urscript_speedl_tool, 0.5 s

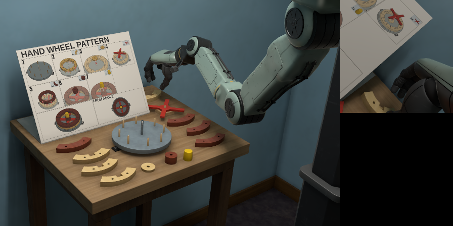R 0 773 1780, -14 95 28, -74 -29 61, 38, tips 19 28 149, 31 85 150, 8 85 150, -13 48 79. Base. Camera 854, 3 45 89, 100 -6 0

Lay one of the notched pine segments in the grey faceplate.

speedl(in_tool([-0.003, 0.019, 0.044, -0.23, -0.10, -0.11]), a=5)
rq_move(171)
set_thumb([0.000, 0.000, 0.000])
set_index([0.000, 0.000, 0.000])
set_middle([0.000, 0.000, 0.000])
set_ring([0.000, 0.000, 0.000])
set_base([0.000, 0.000, 0.000])
